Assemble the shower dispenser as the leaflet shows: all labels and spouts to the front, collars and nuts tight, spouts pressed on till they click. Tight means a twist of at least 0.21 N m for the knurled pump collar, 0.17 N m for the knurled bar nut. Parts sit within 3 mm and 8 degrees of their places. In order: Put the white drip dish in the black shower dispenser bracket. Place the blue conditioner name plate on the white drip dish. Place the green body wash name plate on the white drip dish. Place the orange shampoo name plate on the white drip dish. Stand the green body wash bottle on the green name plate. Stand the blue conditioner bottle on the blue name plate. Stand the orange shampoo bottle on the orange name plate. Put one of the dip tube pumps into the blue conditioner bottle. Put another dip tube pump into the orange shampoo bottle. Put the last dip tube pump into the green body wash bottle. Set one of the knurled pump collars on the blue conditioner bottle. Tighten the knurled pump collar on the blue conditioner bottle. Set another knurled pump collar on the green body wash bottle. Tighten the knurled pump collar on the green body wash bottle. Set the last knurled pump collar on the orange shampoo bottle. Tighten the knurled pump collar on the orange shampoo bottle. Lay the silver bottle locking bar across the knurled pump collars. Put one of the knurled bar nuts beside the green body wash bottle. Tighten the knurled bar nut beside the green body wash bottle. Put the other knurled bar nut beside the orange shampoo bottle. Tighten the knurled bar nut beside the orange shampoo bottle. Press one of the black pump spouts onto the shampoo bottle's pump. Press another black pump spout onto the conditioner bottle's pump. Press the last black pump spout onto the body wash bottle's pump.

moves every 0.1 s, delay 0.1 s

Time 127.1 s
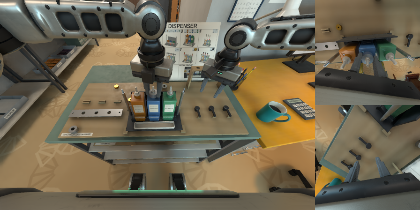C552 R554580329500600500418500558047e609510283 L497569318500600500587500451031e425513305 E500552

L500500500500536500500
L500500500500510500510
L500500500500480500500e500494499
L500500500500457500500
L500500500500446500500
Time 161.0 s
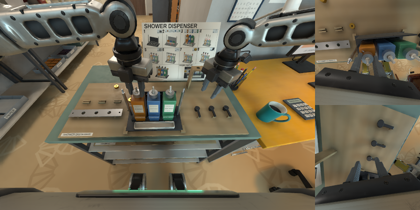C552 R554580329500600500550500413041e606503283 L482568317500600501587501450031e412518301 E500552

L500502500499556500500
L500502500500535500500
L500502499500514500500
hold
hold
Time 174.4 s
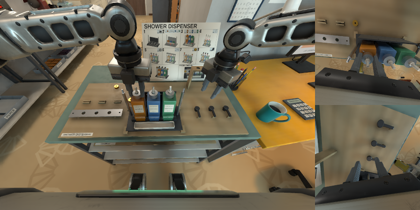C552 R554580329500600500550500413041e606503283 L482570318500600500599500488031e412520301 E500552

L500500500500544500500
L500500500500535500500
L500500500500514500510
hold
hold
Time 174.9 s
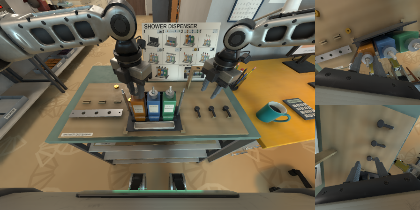C552 R554580329500600500550500413041e606503283 L482570318500600500585500447041e412521302 E500552

hold
L500499500
L500495501500499500500
L499489503500497500500
L498479511500489500500
L495473519500479500515
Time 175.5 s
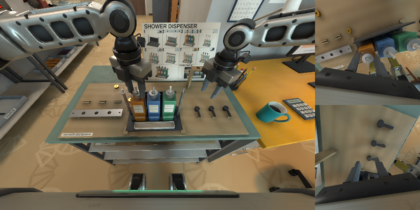C552 R554580329500600500550500413041e606503283 L482567319500600500587500451041e412519301 E500552

L485480525500467500500
L472492527500459500500
L458506526500455500500e475501486
L449517522500455500500
L447525515501455501500
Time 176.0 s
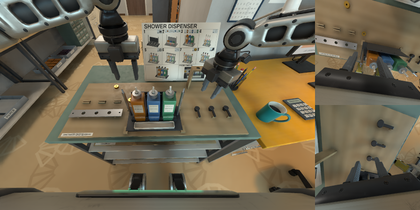C552 R554580329500600500550500413041e606503283 L468562332500600500599500516056e403518296 E500552

L448529508501454501500
L453532495500454500500
L457535484500454500500e468512469
L461539475500454501500
L464539472500455501500
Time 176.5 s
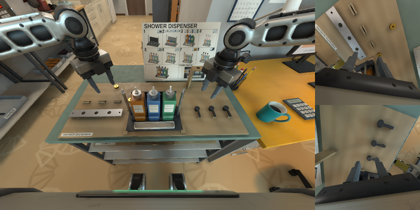C552 R554580329500600500550500413041e606503283 L442578330500600500553500585056e386525281 E500552

L469538473500461500500
L475534479500469500500
L484525487500481500500
L492516494500491500500
L498508498
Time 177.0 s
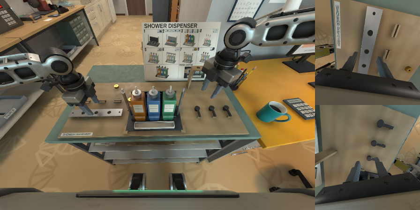C552 R554580329500600500550500413041e606503283 L429595320500600500500500600056e378531269 E500552

L500503499500499500500
L500500500
hold
hold
hold
L500508500
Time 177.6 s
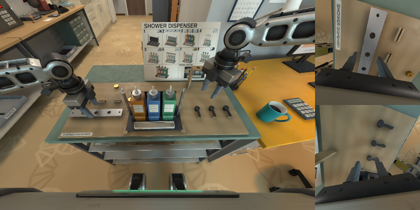C552 R554580329500600500550500413041e606503283 L429596319500600501498499600056e378531269 E500552

L501515501
L501516500
L500511500
L500506500
L500502500500500500471
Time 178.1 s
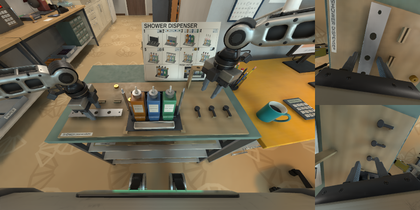C552 R554580329500600500550500413041e606503283 L429603320500600501498499600056e379533270 E500552

hold
hold
hold
L500499500
L500494500
L501487501
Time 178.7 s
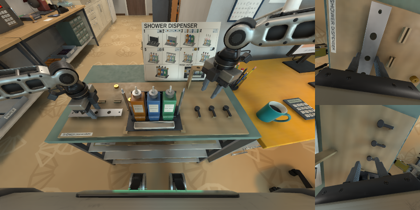C552 R554580329500600500550500413041e606503283 L429602320500600500498500600040e379533270 E500552

L504474503e501489503
L507462506
L511451509
L513446510
L515443511
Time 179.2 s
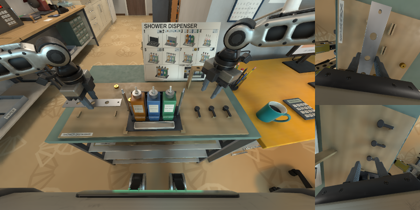C552 R554580329500600500550500413041e606503283 L433581323500600501498499600040e381526273 E500552

L516445510
L523452507e517478521
L532461504
L543474499
L552484495
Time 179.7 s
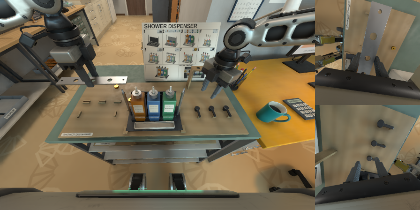C552 R554580329500600500550500413041e606503283 L448558326500600501498499600040e390517285 E500552

L557489492
L559490492
L559491492e541486526
L558492492
L556497491
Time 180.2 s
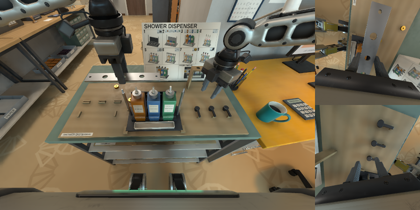C552 R554580329500600500550500413041e606503283 L479554321499600500498500600040e411511299 E500552

L551503491
L539513493
L525520495
L512520497
L504514499
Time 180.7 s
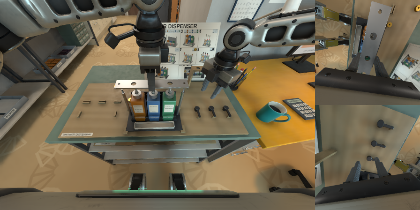C552 R554580329500600500550500413041e606503283 L496559318499600500498500600040e425512305 E500552

hold
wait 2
L499500500
hold
L500502500
L500503500e498497499
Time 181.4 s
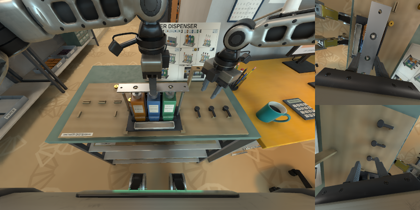C552 R554580329500600500550500413041e606503283 L497562318500600500498500600040e426514306 E500552

L500504500e498498499
L500503500500501499500
L500505500
L500505500
L500505500
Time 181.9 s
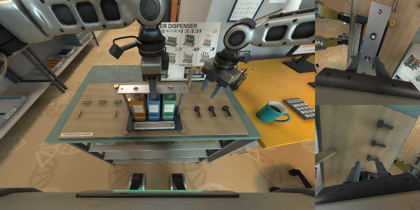C552 R554580329500600500550500413041e606503283 L497564318501600500499500600040e425514306 E500552

L500505500
L500505500
L500504500
L500503500
L500502500
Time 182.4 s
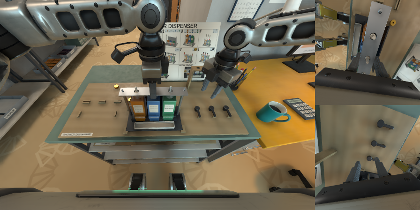C552 R554580329500600500550500413041e606503283 L497567318500600500499500600040e425515306 E500552

L500502500
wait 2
L500501500500500500510
R501500500500499500500 L499499500
R503500500500495500500 L498494500
R507500500500489500500 L495487502500499500500
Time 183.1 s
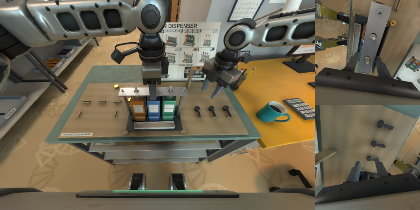C552 R555580328500600500552500415041e606504283 L496566318500600500499500600050e425515306 E500552

R514500500500480500500 L486478507500494500500
R521500501500473500500 L476472514500487500500
R525500501500470500500 L467475524500477500500
R526500500500471500500e514504485 L460483535499467500500
R521501500500477500500 L456492543499459500500
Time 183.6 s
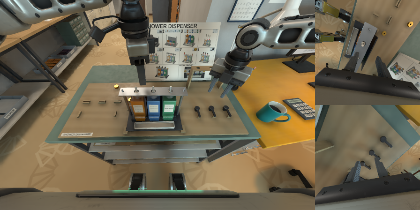C552 R564580329500600500582500443041e611507279 L485555326500600500474500597050e419511303 E500552

R514500501500484500500 L455497548500455500491e486497493
R506500501500492500500 L455500549500453501500e491498495
R502500500 L457502548500454501500e498499499
L460512543500461501500
R500500500500500500500 L464523537501470500500
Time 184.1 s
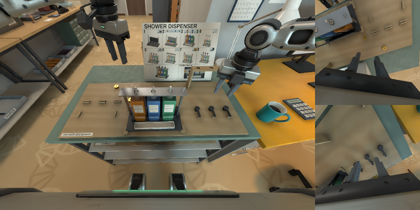C552 R569580329500600500592500460041e614508275 L462554351500600499412501547041e412510300 E500552

L469539528501482500500
L474551520501492501500
L477560515501498501500
L479561513e498525502
L481556511500500500500
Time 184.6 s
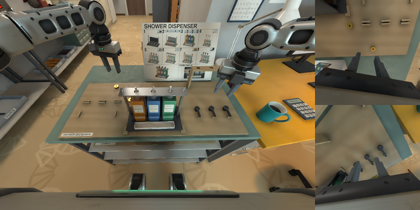C552 R569580329500600500592500460041e614508275 L445582364500600500403500525041e410524301 E500552

L486548509
L491535505
L496521503
L499509501
hold
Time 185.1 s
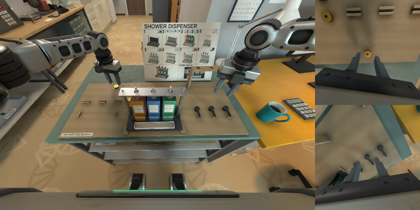C552 R569580329500600500592500460041e614508275 L441598367500600499403500525041e412532302 E500552

hold
hold
L499508500501500500500
L499515500
L499516499
L500511500
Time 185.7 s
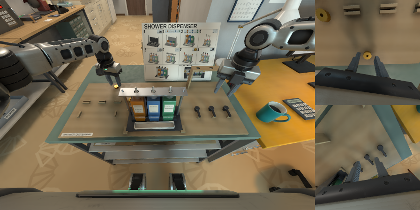C552 R569580329500600500592500460041e614508275 L441602366500600500403500525041e412534301 E500552

L500506500
L500502500500499500472
hold
hold
hold
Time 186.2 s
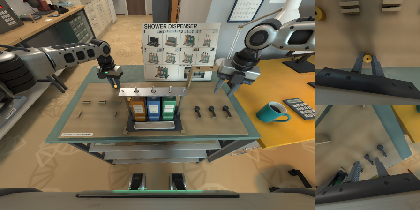C552 R569580329500600500592500460041e614508275 L441604366500600500403500524024e412535302 E500552

L500499500
L501495500
L503489498500498500500
L511479492500494500500
L521471486500488500500
L531466480500482499500e494479499
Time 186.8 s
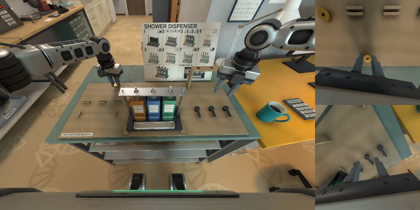C552 R569580329500600500592500460041e614508275 L443600365500600500402500520024e411533301 E500552

L538465474500478499500
L541464471499476500500
L543464472499475500500
L545466473499472500500
L547468474499469500500e518480506
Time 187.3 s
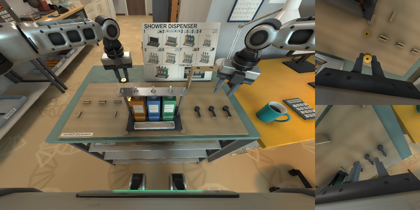C552 R569580329500600500592500460041e614508275 L464579350500600501403500476024e412521302 E500552

L549470476499467499500
L550472477500464499500
L551473478500463500500
L552474477500464500500
L551477475500469499500e537481504
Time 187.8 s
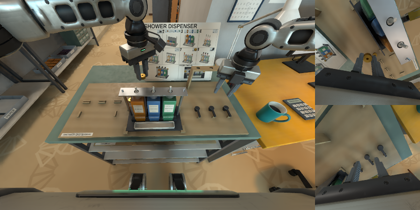C552 R569580329500600500592500460041e614508275 L488565339500600501431501428024e424513305 E500552

L551482473500474499500e538483502
L551487471500482500500e539486500
L549493469500489500500e540490499
L541500473500493499500
L530506480500495499500
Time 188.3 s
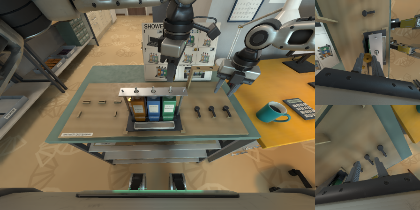C552 R569580329500600500592500460041e614508275 L517557322500600501467501406024e448504306 E500552

L517509489
L507509496
L501506499
hold
hold
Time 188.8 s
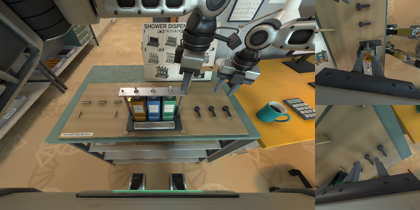C552 R569580329500600500592500460041e614508275 L524560318501600501470501405024e452506306 E500552

hold
L500500501
L500502501499500501500
L501504501
L501504500
L500504500
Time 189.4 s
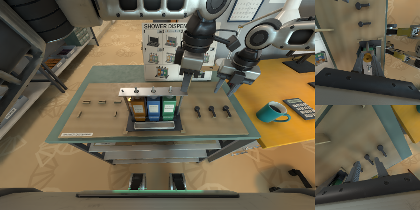C552 R569580329500600500592500460041e614508275 L524562318500600500470500405024e453507306 E500552

L499505500
L499504500
L500503500
hold
L500501500
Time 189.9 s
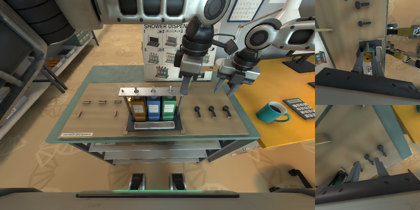C552 R569580329500600500592500460041e614508275 L524564318500600500470500405024e453508306 E500552

hold
hold
L500500500500524500500
L500500500500548500500
L500500500500558500500e501507502
L500500500499558500500
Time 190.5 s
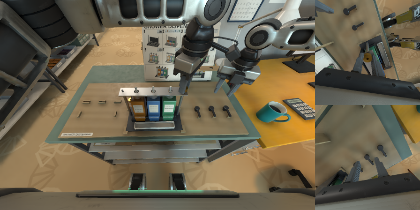C552 R569580329500600500592500460041e614508275 L524564318500600500432500427023e453509307 E500552

L500500500499558500500e500505501
L500500500499559500500
L500500500500559500500
L499500500500559500500e499505501
L499500500500558500500
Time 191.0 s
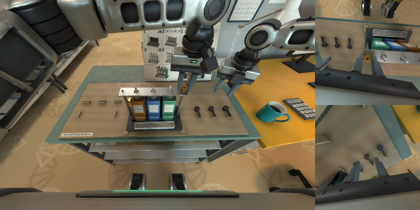C552 R569580329500600500592500460041e614508275 L524564318500600500406500535023e453513307 E500552

L499500500500558500500
L499500500499559500500
L499500500499559500500e500502500
L499500500500559500500
L499500500500559500500
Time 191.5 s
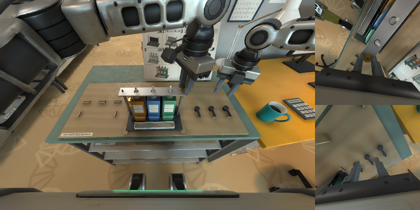C552 R569580329500600500592500460041e614508275 L524563318500600500476500597023e453515308 E500552

R500500500 L499500500500559500500
L499500500500558500500e500504501
L499500500499558500500
L499500500499559500500e499502500
L499500501500559500500
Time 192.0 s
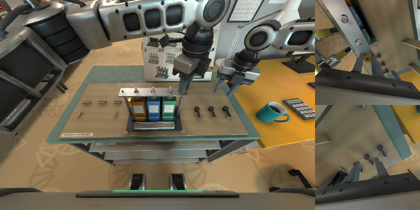C552 R569581329500600500592500460041e614508275 L524564318500600500581500559023e453518308 E500552

L499500501500559500500
L499500501500559500500e498501500
L499500501500559500500
L500500501500558500500
L500500501500558500500
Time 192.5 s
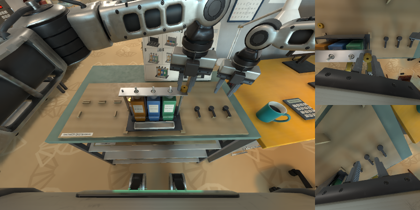C552 R569580329500600500592500460041e614508275 L524564318500600500594500467023e453519308 E500552

L500500501500559499500e498500500
L500500501499555499500
L500500500500535500500
L500500500500510500511
L500500500500478500500
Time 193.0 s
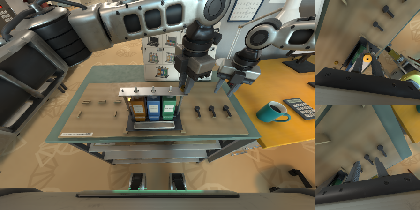C552 R569580329500600500592500460041e614508275 L524564318500600500539500408025e453520308 E500552

L500500500500453500500
L500500500500442500500
L500500500500440500500e500496500
L500500500500440500500
L500499500501440500500
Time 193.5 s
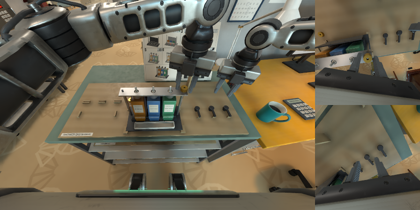C552 R569580329500600500592500460041e614508275 L524564318500600499596500471034e453520308 E500552

L500500500500440501500e499495499
L500500500500440501500
L500500500500440500500
L500500500500440500500
L500500500500440500500e501496500
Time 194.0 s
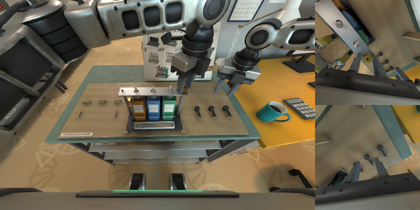C552 R569580329500600500592500460041e614508275 L524563318500600500569500572034e453518308 E500552

L500500500500440501500
L500500500500440500500
L500501500500440500500e499495499
L500500500500440500500
L500499500500440500500
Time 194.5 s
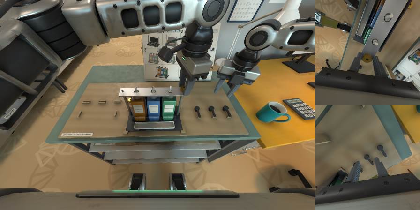C552 R569580329500600500592500460041e614508275 L524564318500600500457500590034e453515308 E500552

L500500500500440500500e500493499
L500500500500440500500
L500500500500440500500
L500500500500440500500
L500500500500440500500e500494499
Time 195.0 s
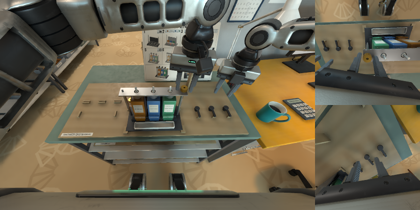C552 R569580329500600500592500460041e614508275 L524564318500600500401500514034e452513307 E500552

L500500500500440500500
L500500500500440500500e500491498
L500500500500440500500
L500499500500440500500
L500500500500444500500e500492498
